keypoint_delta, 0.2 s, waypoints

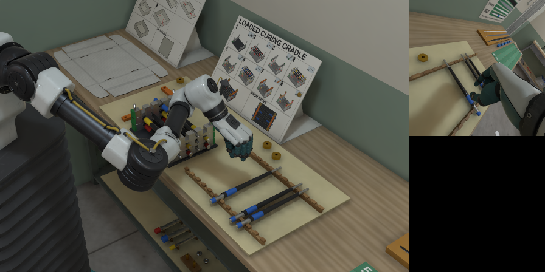R 91 1004 1274, 0 100 0, 89 0 -46, 8, tips 15 31 124, 15 62 126, 7 44 74, -10 40 66, -22 39 59. Base. Camera 1138, 0 59 81, 100 0 0

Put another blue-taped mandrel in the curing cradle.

R531508457505500502493500499t500500500i500500500m500500500r500500500l500500500 B500500500
